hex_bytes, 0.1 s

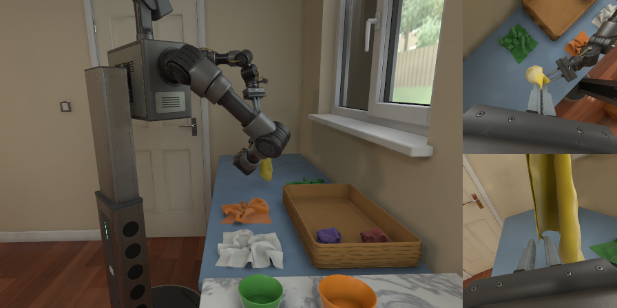R 100 344 1414, 24 22 95, 97 0 -25, 18. L 134 113 1459, 18 94 -28, -84 0 -54, 2. Base. Camera 1299, 0 22 98, 100 2 0

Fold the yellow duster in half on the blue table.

8047F57FD800800800D5C800800800800800800FFF800800800
